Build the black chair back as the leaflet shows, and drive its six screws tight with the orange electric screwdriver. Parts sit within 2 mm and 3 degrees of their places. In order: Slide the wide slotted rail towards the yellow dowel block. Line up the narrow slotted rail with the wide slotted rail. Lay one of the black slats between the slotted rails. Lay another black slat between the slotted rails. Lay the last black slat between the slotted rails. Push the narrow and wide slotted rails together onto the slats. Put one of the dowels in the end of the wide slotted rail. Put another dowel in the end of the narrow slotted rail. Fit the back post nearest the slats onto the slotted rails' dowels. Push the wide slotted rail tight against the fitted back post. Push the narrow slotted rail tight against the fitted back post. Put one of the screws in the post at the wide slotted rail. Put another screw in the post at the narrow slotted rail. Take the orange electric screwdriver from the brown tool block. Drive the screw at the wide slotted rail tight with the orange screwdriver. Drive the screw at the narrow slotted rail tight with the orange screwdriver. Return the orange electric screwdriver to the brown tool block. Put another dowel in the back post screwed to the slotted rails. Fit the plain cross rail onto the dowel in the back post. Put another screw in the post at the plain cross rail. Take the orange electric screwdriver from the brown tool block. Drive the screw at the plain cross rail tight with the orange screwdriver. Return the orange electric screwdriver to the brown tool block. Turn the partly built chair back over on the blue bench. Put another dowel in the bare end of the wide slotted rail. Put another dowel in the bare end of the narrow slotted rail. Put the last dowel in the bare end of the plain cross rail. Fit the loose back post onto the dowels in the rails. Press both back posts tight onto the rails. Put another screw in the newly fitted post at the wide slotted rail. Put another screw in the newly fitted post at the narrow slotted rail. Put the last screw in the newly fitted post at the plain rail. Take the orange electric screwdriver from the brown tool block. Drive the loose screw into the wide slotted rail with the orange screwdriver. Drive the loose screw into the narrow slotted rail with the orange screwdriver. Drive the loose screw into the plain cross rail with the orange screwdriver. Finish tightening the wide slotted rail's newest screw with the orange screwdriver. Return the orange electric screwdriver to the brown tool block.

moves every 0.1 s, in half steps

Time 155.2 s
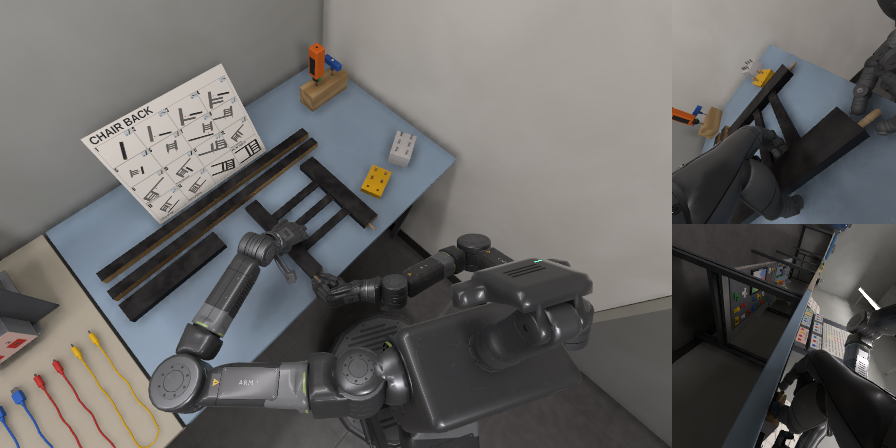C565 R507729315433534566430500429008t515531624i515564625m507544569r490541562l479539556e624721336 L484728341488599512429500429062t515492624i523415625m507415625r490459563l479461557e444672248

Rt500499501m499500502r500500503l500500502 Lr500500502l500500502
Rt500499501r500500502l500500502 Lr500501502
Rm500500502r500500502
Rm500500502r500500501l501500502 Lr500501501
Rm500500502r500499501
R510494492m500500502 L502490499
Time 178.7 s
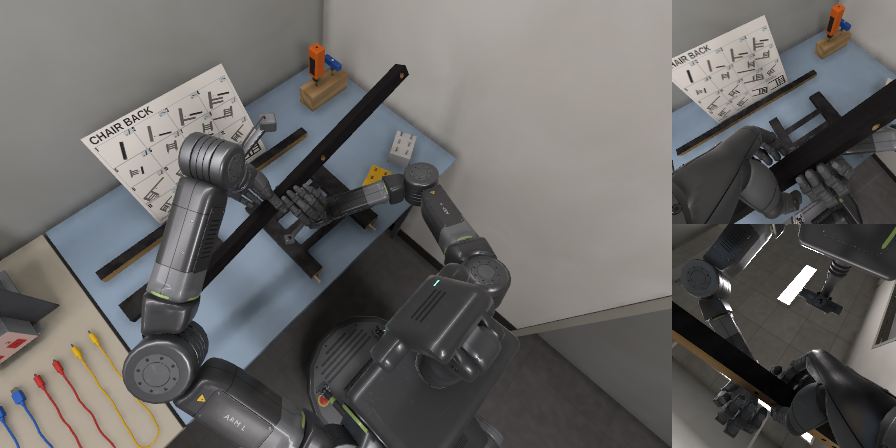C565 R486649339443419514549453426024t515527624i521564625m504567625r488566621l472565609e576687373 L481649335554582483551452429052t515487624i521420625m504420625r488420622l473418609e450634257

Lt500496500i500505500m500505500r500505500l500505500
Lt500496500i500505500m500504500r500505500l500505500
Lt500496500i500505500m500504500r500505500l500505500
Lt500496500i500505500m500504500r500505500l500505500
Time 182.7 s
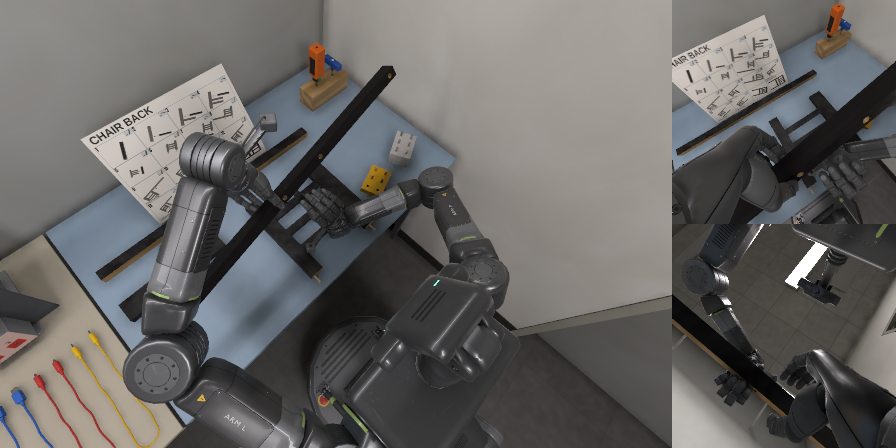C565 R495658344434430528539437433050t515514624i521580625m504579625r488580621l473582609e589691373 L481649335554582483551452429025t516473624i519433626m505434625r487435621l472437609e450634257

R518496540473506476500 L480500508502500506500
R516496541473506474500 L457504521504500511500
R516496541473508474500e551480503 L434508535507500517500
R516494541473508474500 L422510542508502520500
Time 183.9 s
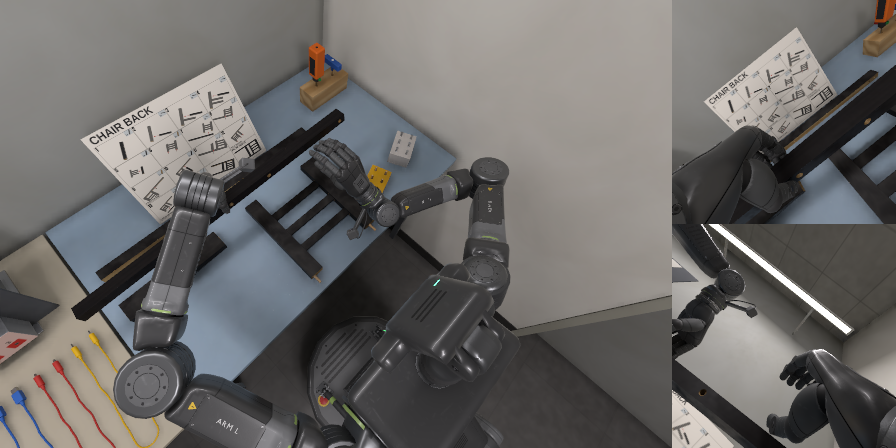C565 R503659372421499561487403481050t515514624i521580625m504579625r488580621l473582609e619678372 L446675346514599498561490422025t515473624i519433626m504434625r487434621l472436609e442644251

R501498523473508474500 L495590459509502518500
R498500522473506474500r500499500l500499500 L495582461507502517500
R495504519472506472500t500505500i500498500m500498500 L496566467505502513500
R491502516473506474500t500501500i500499500m500499500 L497540477504500509500
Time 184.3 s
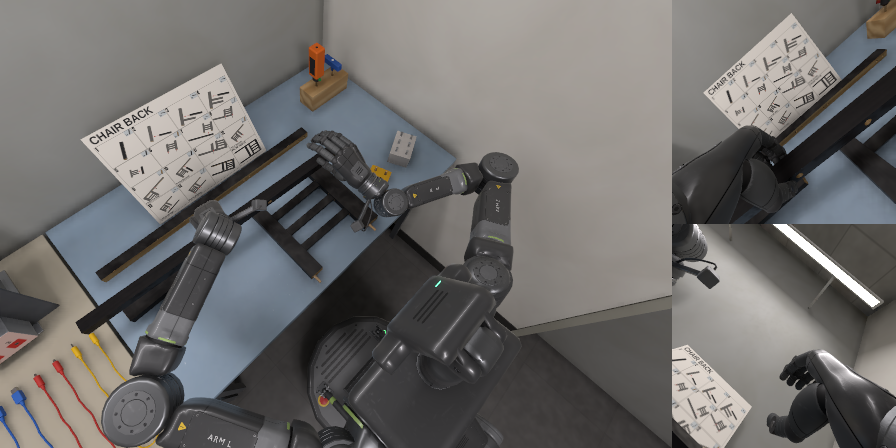C565 R502661378427530562466406505047t515516624i521579625m504578625r488579622l473581609e621672372 L444694339501600504561503421025t515473624i519433626m504434625r487434621l472436609e437652240

R490502513473508474500i500499500e482468509 L499518487
R489504511473508474500 L500502496501500502500
R488506507472506472500 Lt499459481
R485506506472506472500
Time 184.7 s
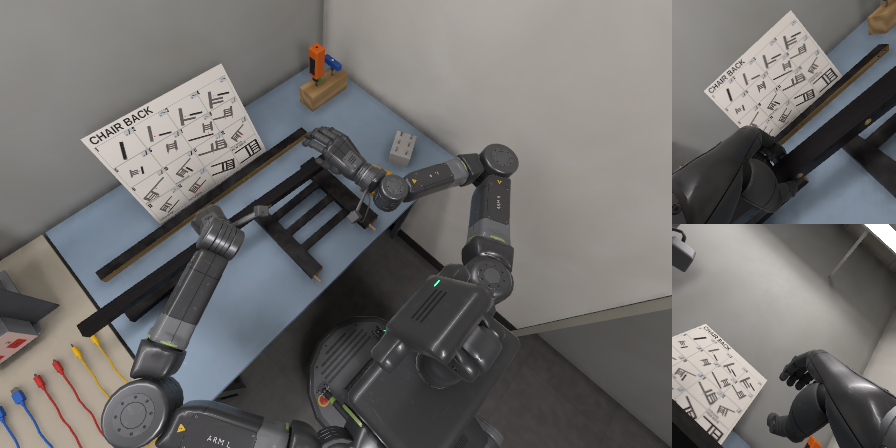C565 R500664380438554556450417525048t515515624i521579625m504578625r488579622l473581609e617666374 L443695338499600505561504421025t515473624i519433626m504434625r487434621l472436609e436654239

R485506506473508474500
R482508503473508474500 L501496497
R480508504473506474500
R479508502473506474500e457464506
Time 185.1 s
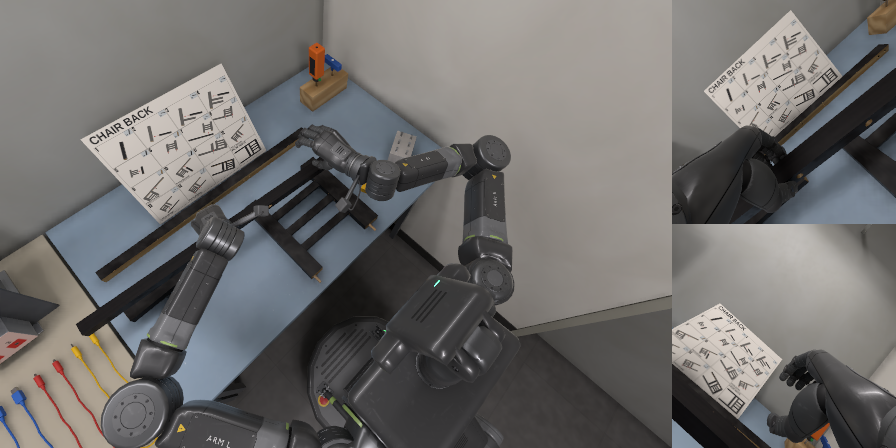C565 R497667381452575546438434543048t515515624i521579625m504578625r488579622l473581609e609660376 L443695338499600505561504421025t515473624i519433626m504434625r487434621l472436609e436654239

R478508500473508474500e453466506
R478510498473508474500
R477512496472506472500
R477510496473506474500
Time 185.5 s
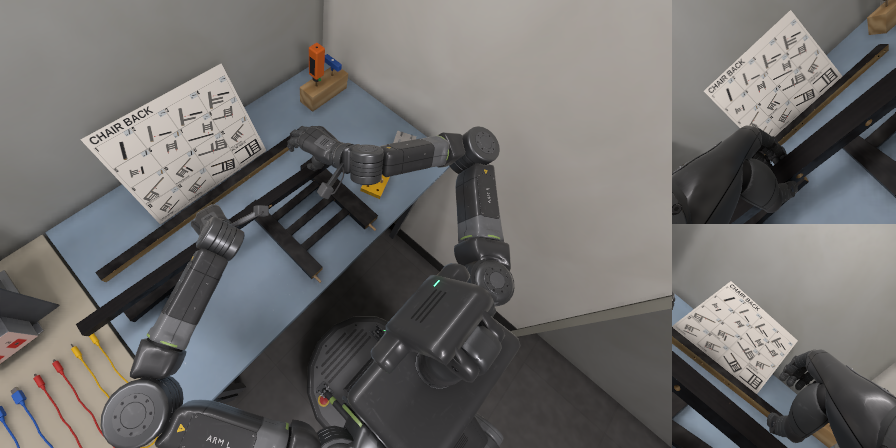C565 R492670381471591530430458558048t515515624i521579625m504578625r488579622l473581609e599654377 L443695338499600505561504421025t515473624i519433626m504434625r487434621l472436609e436654239

R475510497473506474500
R476512499473508474500
R476512499473508474500
R476512499473506476500
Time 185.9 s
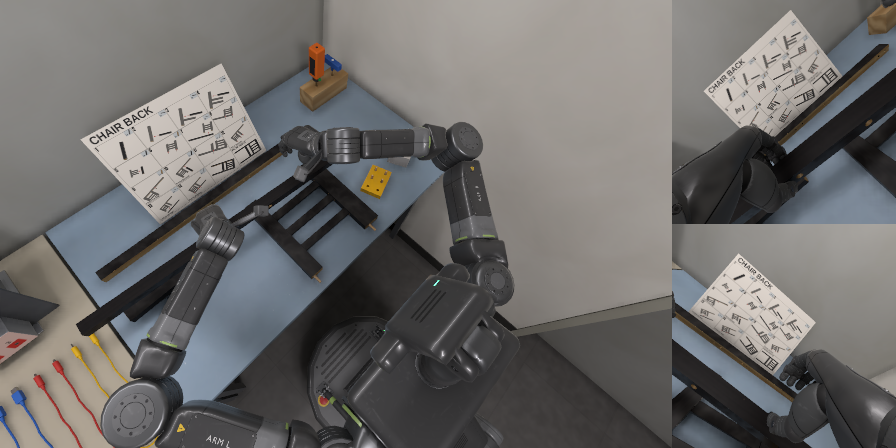C565 R488674380489599512428484568048t515515624i521579625m504578625r488579622l473581609e587651377 L443695338499600505561504421025t515473624i519433626m504434625r487434621l472436609e436654239

R480510499479504480500e456484492
R488506498486504486500
R492502497490504491500
R495502498493502494500
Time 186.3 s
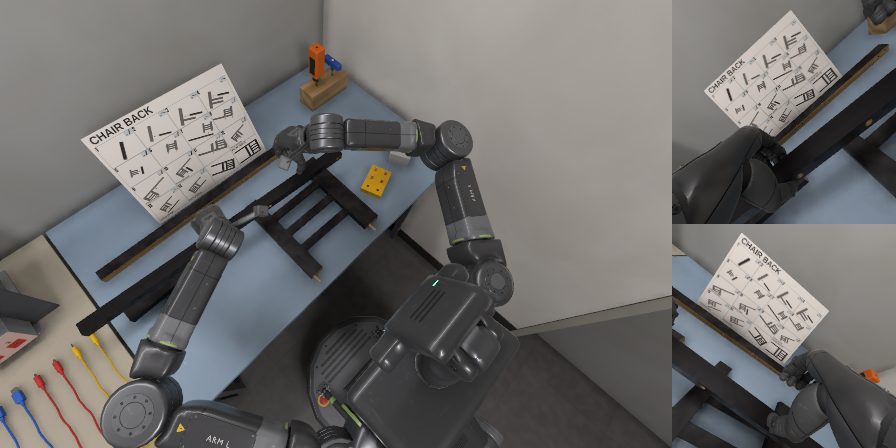C565 R485675380499600501429499571048t515515624i521579625m504578625r488579622l473581609e580648375 L443695338499600505561504421025t515473624i519433626m504434625r487434621l472436609e436654239

hold
hold
R501498497500500500500
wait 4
L502494499
hold
hold
hold
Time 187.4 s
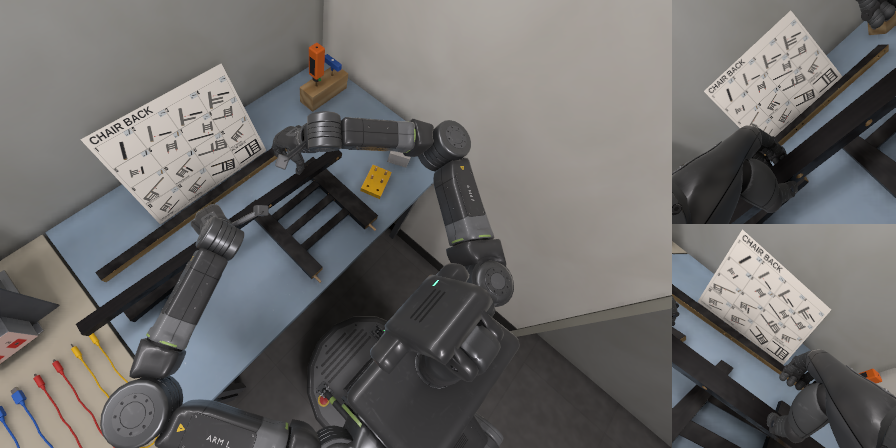C565 R485676380500600500429500570048t515515624i521579625m504578625r488579622l473581609e578648375 L443695338499600505561504421025t515473624i519433626m504434625r487434621l472436609e436654239

R508518493502504499500
R513538489504508499500
R514552486504508499500
R511550485504508500500
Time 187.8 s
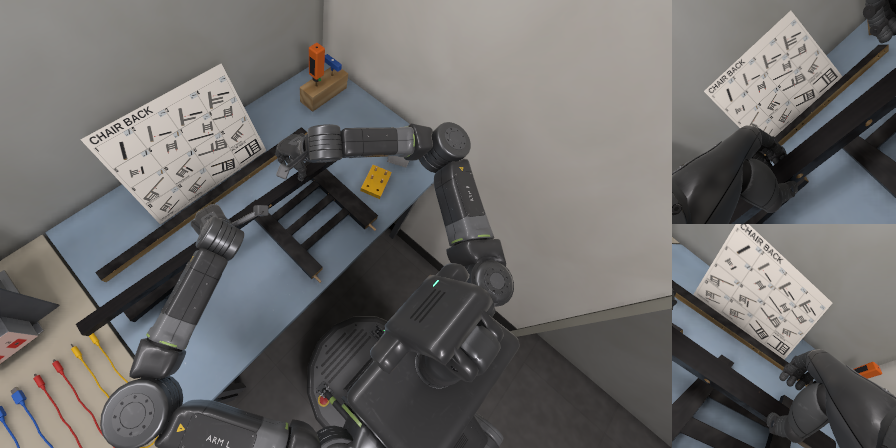C565 R487683378501600502432499573048t515515624i521579625m504578625r488579622l473581609e579651376 L443695338499600505561504421025t515473624i519433626m504434625r487434621l472436609e436654239

R508546488
R506538493
R503528497
R501524497
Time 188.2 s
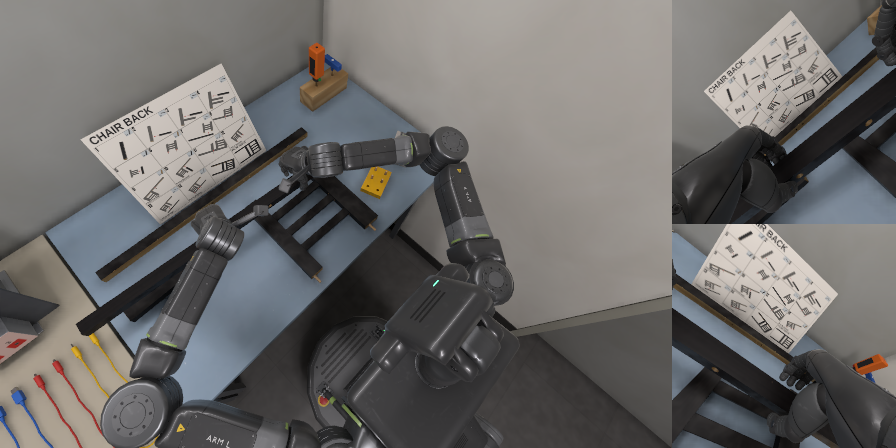C565 R488691377501600503434498575048t515515624i521579625m504578625r488579622l473581609e580655376 L443695338499600505561504421025t515473624i519433626m504434625r487434621l472436609e436654239

R501514497 Lt498459481i501526489r500504499l499502500
hold
R501496497500502500500
Rt500503500i500497500m500497500r500497500l500498500
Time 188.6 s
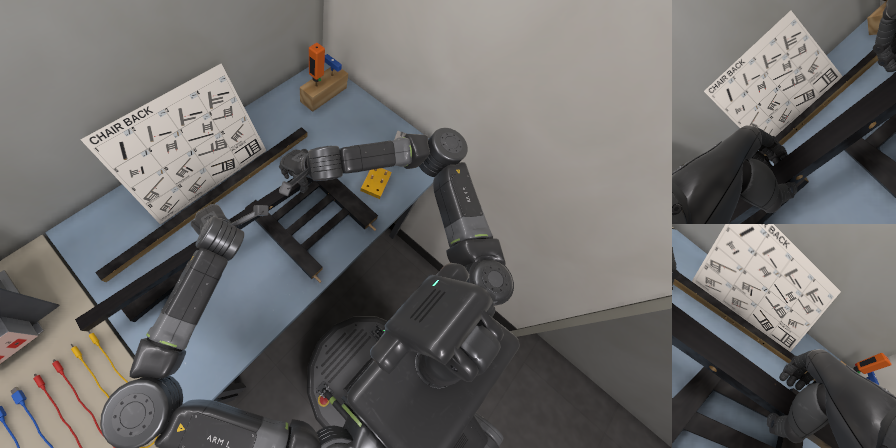C565 R488694377501600503434498575048t515515624i521579625m504578625r488579622l473581609e580656377 L443695338499600505561504421025t513474624i520434625m504434625r487434622l471436609e436654239

R502496499500500500500t500500501i500495500m500495500r500495500l500496500 Li500524491l501503500
R502498499m500495500r500495500l500496500
Rt500499500i500495500m500495500r500495500l500496500
Ri500496500m500495500r500495500l500496500
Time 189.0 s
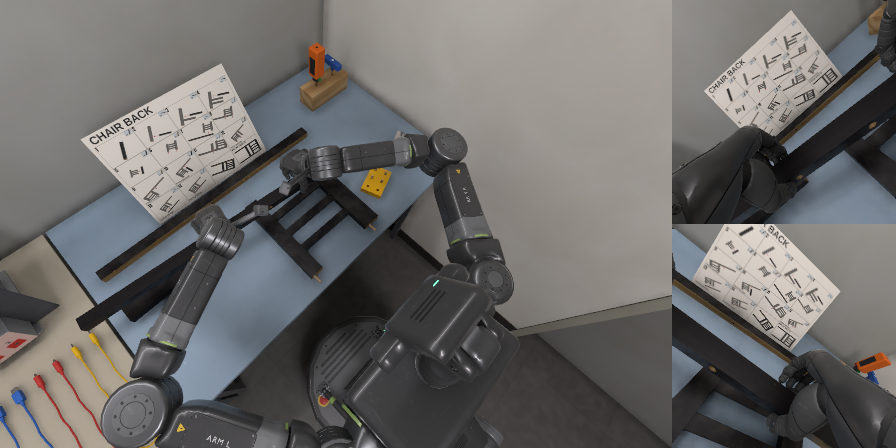C565 R488694377501600503434498575043t515515625i521573625m504573625r488574622l473577609e580656377 L443695338499600505561504421025t513474624i520434625m504434625r487434622l471436610e436654239

Ri500496500m500495500r500495500l500496500
Ri500496500m500495500r500495500l500495500
Ri500496500m500495500r500495500l500495500
Ri500496500m500495500r500495500l500495500 Lt501458481r500505499l501502499
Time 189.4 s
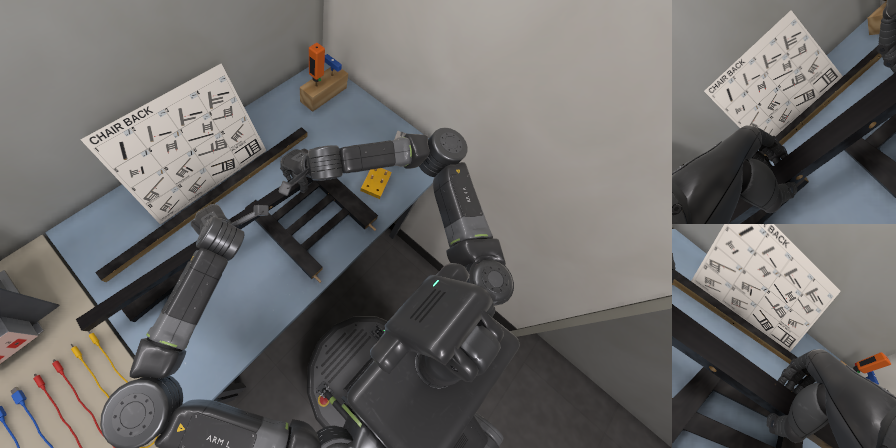C565 R488694377501600503434498575038t515515624i521569625m504567625r488568622l473572609e580656377 L443695338499600505561504421025t513474624i520434625m504434625r487434622l471436610e436654239

Ri500496500m500495500r500495500l500495500
Ri500496500m500495500r500495500l500495500
Ri500496500m500495500r500495500l500495500 Lr501506499l500503499
Ri500496500m500495500r500495500l500495500
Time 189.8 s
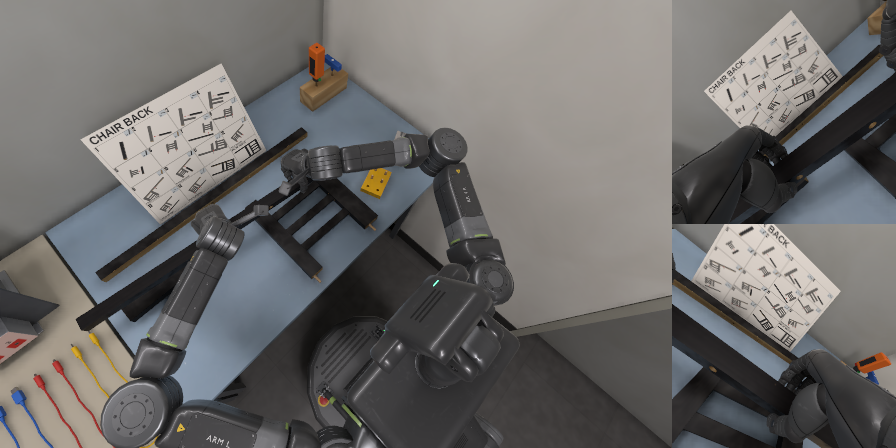C565 R488694377501600503434498575032t515515624i521563625m504560626r488561622l473565609e580656377 L443695338499600505561504421025t513474624i520434625m504434625r487434622l472436609e436654239

Ri500496500m500495500r500495500l500495500
Ri500495500m500500499r500495500l500495500
Ri500495500r500495500l500495500
Ri500495500r500499500l500495500
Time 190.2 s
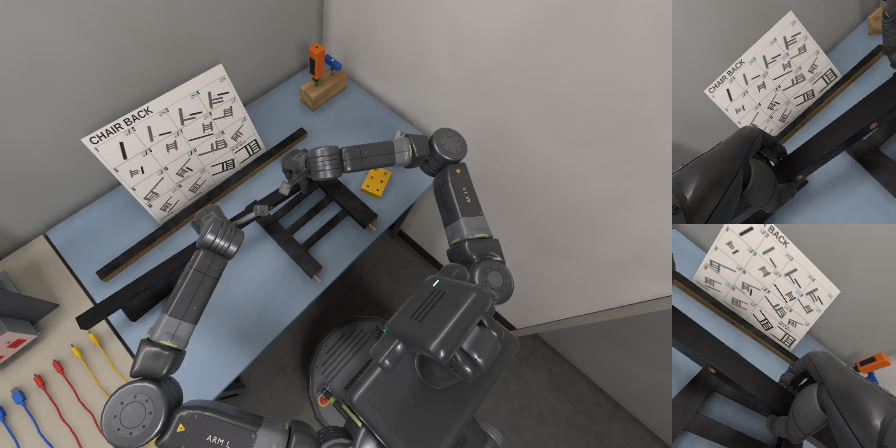C565 R488694377501600503434498575030t515513624i521558626m504559625r488556622l473559609e580656377 L443695338499600505561504421025t513474624i521434625m504434625r487434622l471436609e436654239

Rt500506500i500499500r500499499
Rt501520497i500495497m500496499r500497499
Rt502532494i499488495m500493498r500496499 Lt502458481r500507498
Rt503539489i499482492m500491497r501495498l500498499
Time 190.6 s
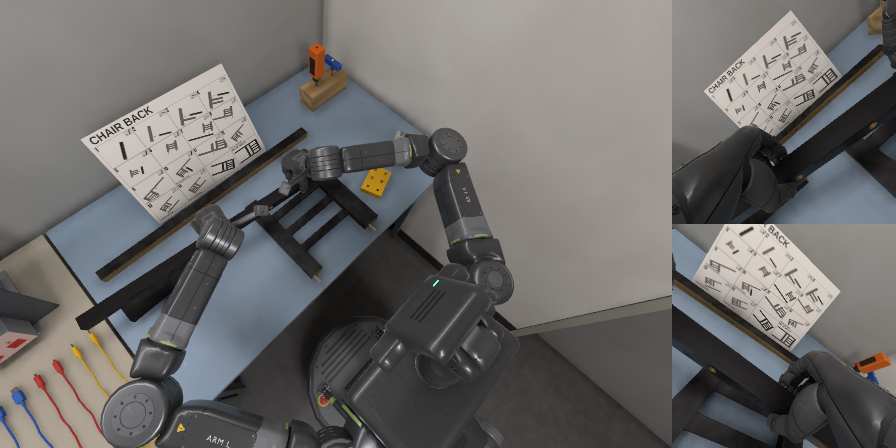C565 R488694377501600503434498575027t515516624i521558625m504558625r487557622l473556610e580656377 L443695338499600505561504421025t514474624i521434625m504434625r487434622l471436609e436654239

Rr501493497
Rt503539488i499480492m501490496l501497499
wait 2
B499500500
B493500500
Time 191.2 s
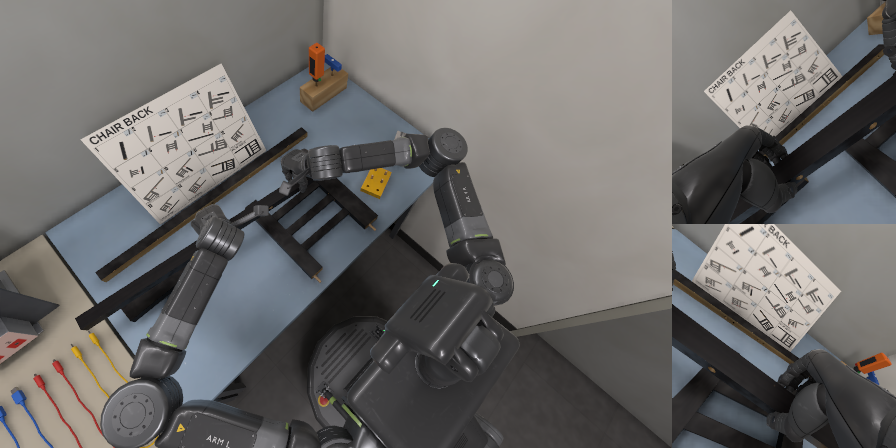C565 R488694377501600503434499575026t515516625i522557626m505557625r487556622l473555609e580656376 L443695338499600505561504421025t514474624i521434625m504434625r486434622l471436609e436654239

B481500500
B466500501
B454500501
B445501501
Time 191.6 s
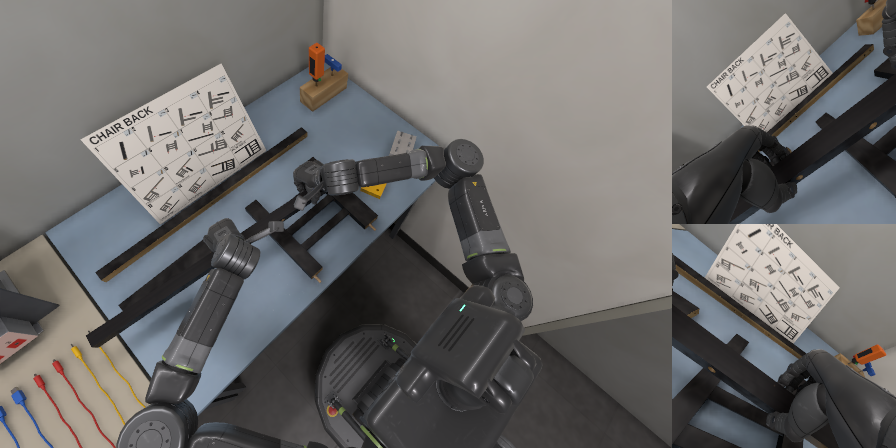C565 R499693365501600503434498575026t515516625i522557626m505557625r487556622l473555609e590656367 L455695326499600505561504421025t514474624i521434625m504434625r486434622l471436609e445654229

B440501501
B437500501
B439500501
B445501501
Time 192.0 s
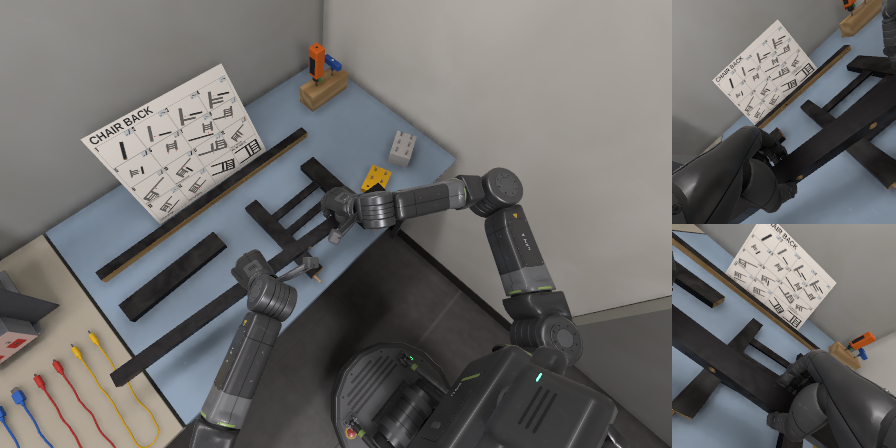C565 R515693348501600503433498575026t515516625i522557626m505557625r487556622l473555609e607656349 L471695309499600505561505421025t513474624i521434625m504434625r486434622l471436609e464654211

Lt503458481r501507498l501502500 B452501501
B463500500
B476500500
B490500500
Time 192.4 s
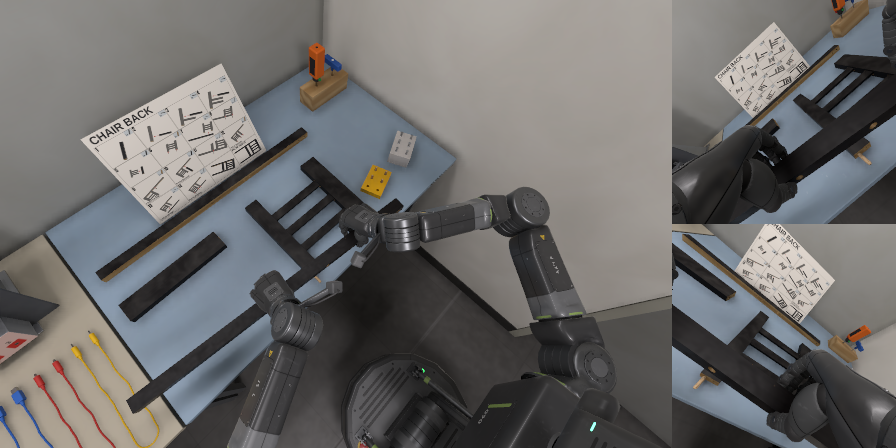C565 R527693336501600503433498575026t515516625i522557626m505557625r487556622l473555609e618656337 L483695297499600505561505421025t514474624i521434625m504434625r487434622l472436609e475654199

hold
hold
hold
hold
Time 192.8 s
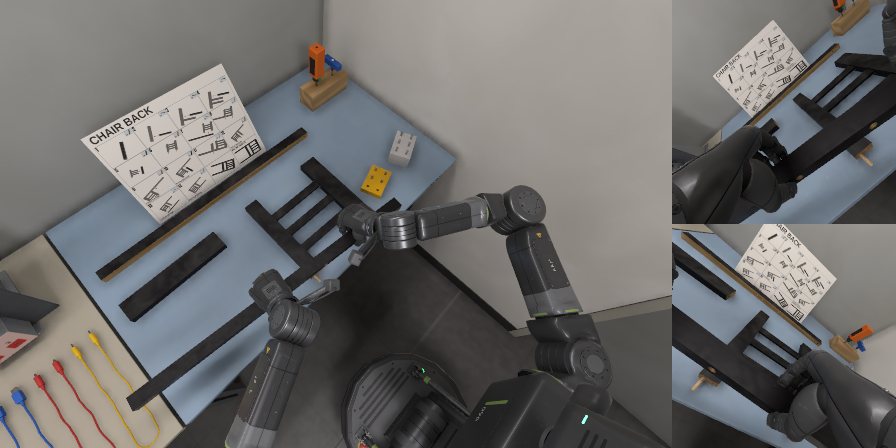C565 R526694337501600503433499575026t515516625i522557626m505557625r487556622l473555609e619656337 L482696298499600505561504421025t514474624i521434625m504434625r487434622l472436609e475654199

hold
hold
hold
hold
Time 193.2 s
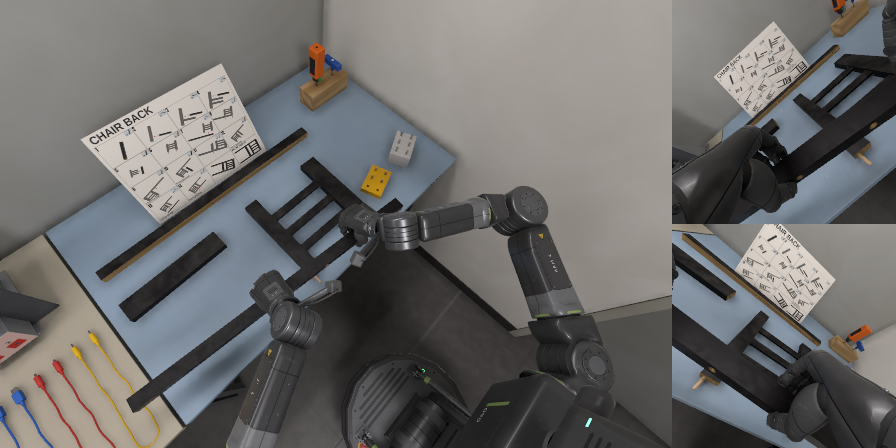C565 R526693337501600503433498575026t515516625i522557626m505557625r487556622l473555609e619656337 L482695297499600505561504421025t514474624i521434625m504434625r487434622l472436609e476654199

R510514492500498500500 L511514489500498500500
R521534483498496501500 L526530479498496501500
R531556475498496501500 L539548467498496501500
R535566473498496501500 L542558464498494501500
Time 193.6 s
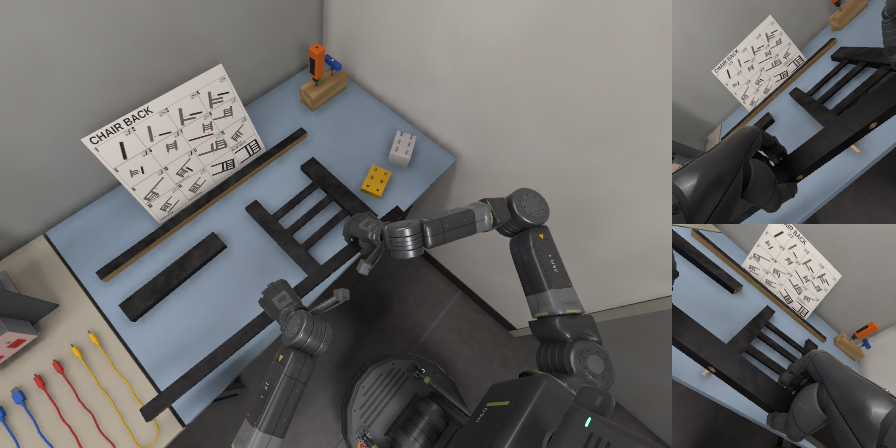C565 R531702333500600502431499573026t515516625i522557626m505557625r487556622l473555609e623660338 L488703293498600504563504422025t514474624i521434625m504434625r487434622l472436609e475657197

R531568475498496501500 L537562468497494499500t504458481m500512495
R521558483498496501500 L527554476497496499500e500520500
R513554489 L516550485
R506548493 L508546493
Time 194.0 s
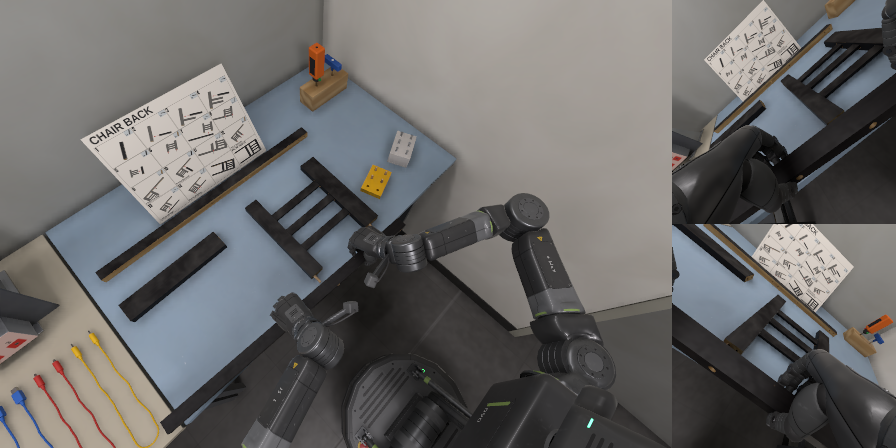C565 R535715330500600501429500571026t516516625i522557626m505557625r487556622l473555609e627666338 L492715289498600503565503424025t514474624i521434625m503434625r487434622l472436609e474662196

R501538497 L503538497
R500526500e498508501 L502526499
R499512498 L502512499
R501502497i497480491l502499500
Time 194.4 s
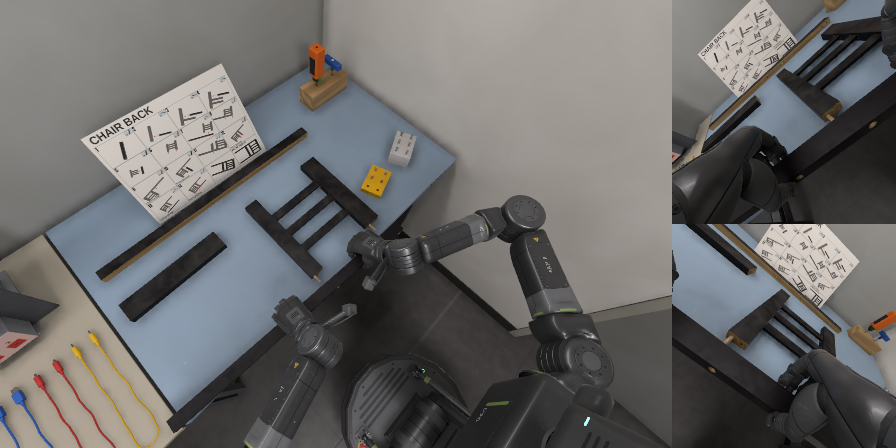C565 R534720330500600501429500571026t515516625i522557626m505557625r487556622l473555609e627669338 L492721289498600502565503424025t514474624i521434625m503434625r487434622l472436609e474666197

hold
hold
R498508501498500501500 L500504500498498501500
R493518505498498501500 L499514503498496501500r501508497l500502500
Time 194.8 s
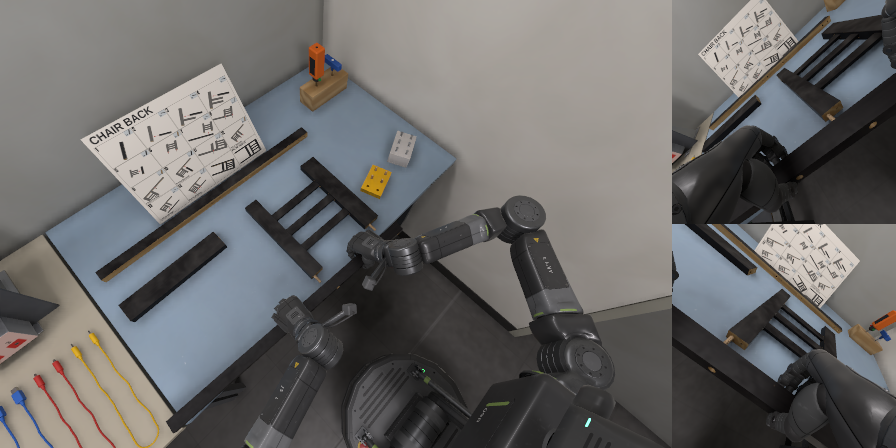C565 R534722330500600500429500571026t515516625i523557626m505557625r487556622l474555609e627669338 L492722289498600502565503424025t514474624i521434625m503434625r487434622l472436609e474666197

R492524507498496501500 L499520503498494501500
R491522506499496503500m500490495l499499499 L498520501499494503500
R493522505499498503500 L499516503499496503500
R493518505499498503500 L499512503e504500511
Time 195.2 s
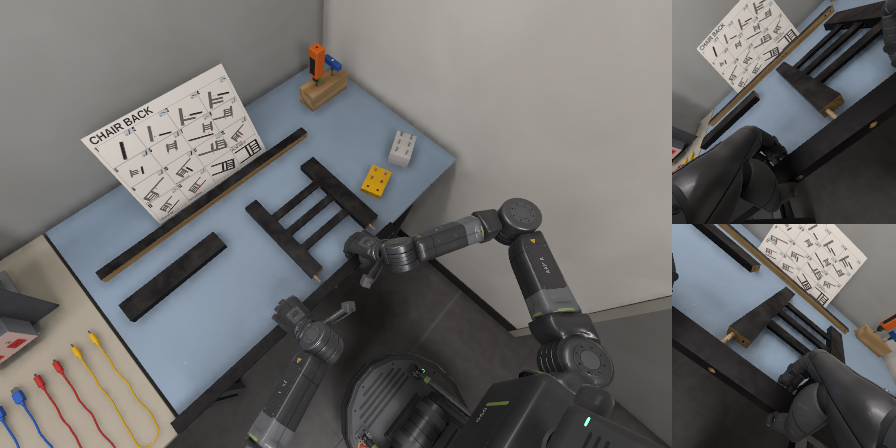C565 R532727332499600499427500569026t515516625i523557626m504557625r487556622l473555609e627672338 L492726289497600501567503426025t514474624i521434625m503434625r487434622l471436609e475669199

R493514505 L497506503498498501500
R495510504 L497502503
R496506501
R500502500500500500500
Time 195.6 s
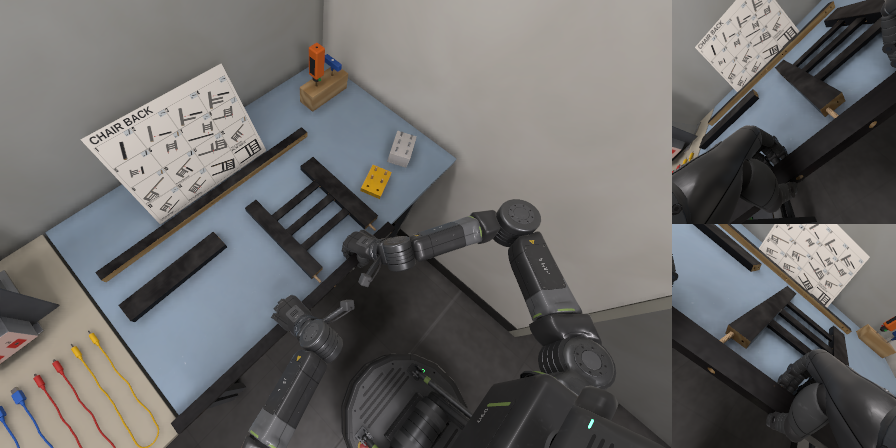C565 R531728333498600499427500568026t515516625i522556625m504556625r487555622l473555609e627673338 L491728290496600500568502427025t514474624i521434625m503434625r487434622l471436609e476668200

hold
hold
R498504501 L498498501
R495506504 L495498504
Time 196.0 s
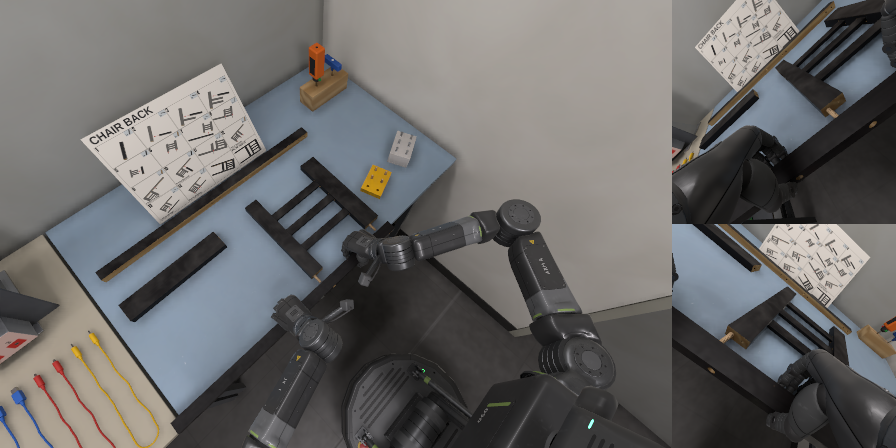C565 R531728333498600498427500568026t515516625i522556625m504556625r487555622l473555609e627673337 L491728290496600500568502427025t514474624i521434625m503434625r487434622l472436609e476668200

R492506507 L492498507
R492506507 L492498507
R492506507 L492498507
R492504507 L493498509
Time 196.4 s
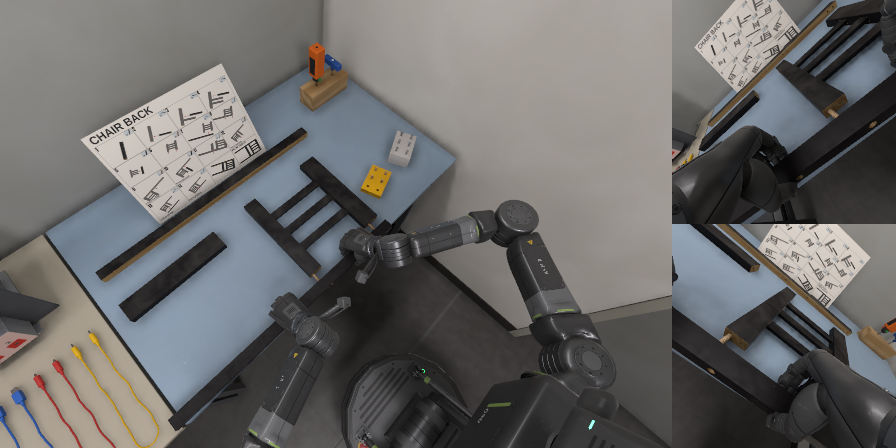C565 R529728335498600498427500568026t515515625i522556625m504556625r487555622l473555609e626673337 L489728292496600500568502427025t514474624i521434625m503434625r487435622l472437609e476669201

R492504507 L493498509
R493504509 L493498509
R492504507 L492498507
R492504507500500500500t502541487r501494498l501500500 L494498507
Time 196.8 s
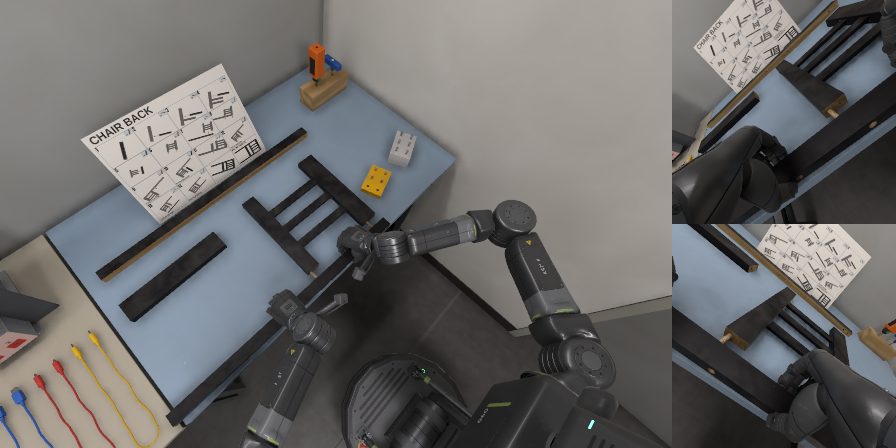C565 R527728337498600498427500568026t515515625i522556625m504556625r487555622l473555609e624673337 L487728294496600500568502426025t514474624i521434625m503434625r487435622l472437609e476669202

L495498504
hold
Rl499500500
L502498499
hold
R503506497 L503498497
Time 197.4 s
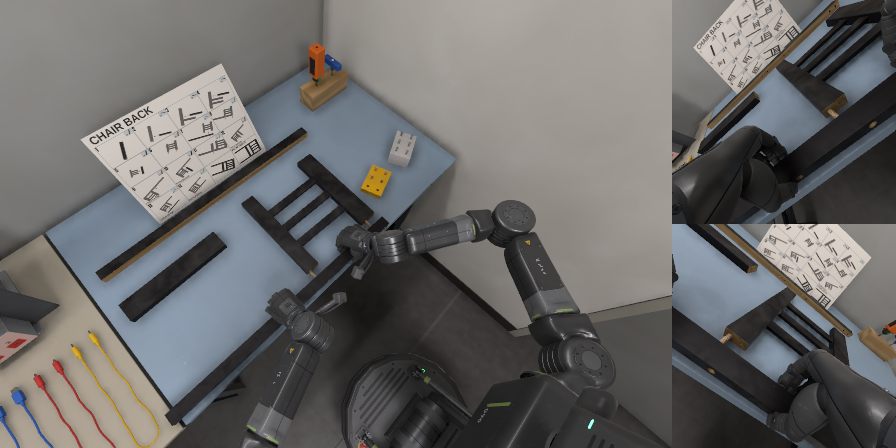C565 R527728337498600498427499568026t515515625i522556625m504556625r487555622l473555609e624673337 L487728294496600500568502427025t514474624i521434625m503434625r487435622l471437609e476669202

R507506495 L507498495
R508506493 L508498493
R510506492 L508498493
R508506493497500499500
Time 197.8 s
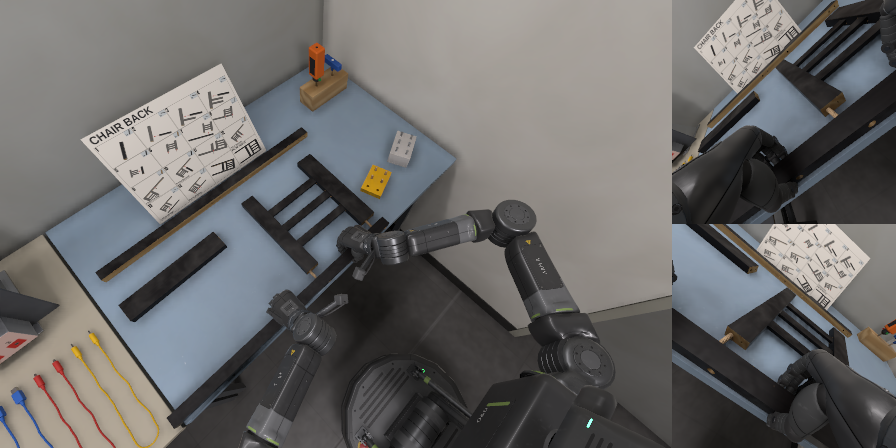C565 R527728337497600499427499568026t515515625i522556625m504556625r487555622l473556609e625673337 L488728293496600500568502427025t515474624i521434625m503434625r487435622l472437609e476669202

hold
hold
R506508493499502498500 L500500500
L500500500498502501500
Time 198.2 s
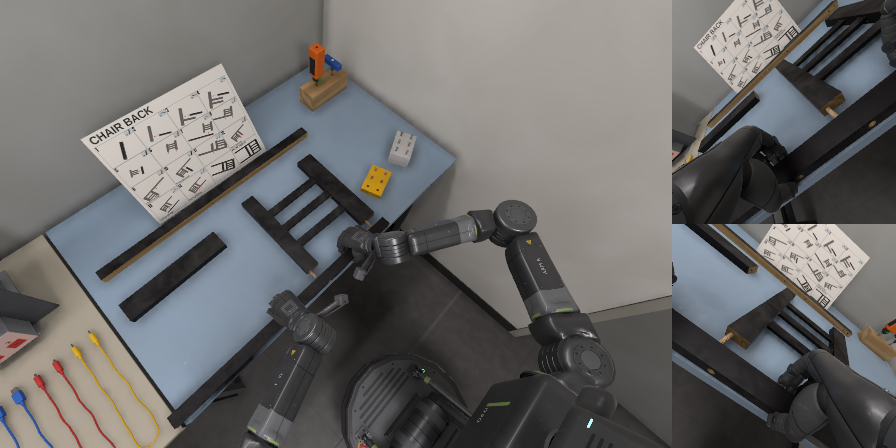C565 R528728337497600498427499568026t515516625i522556626m504556625r487556622l473556609e625674337 L488728293496600500568502427025t515474624i521434625m503434625r487435622l472437609e476669202

Ri497479490r501492497
hold
hold
R504510499499502498500 L499500503
R500510500497504499500 L496500506
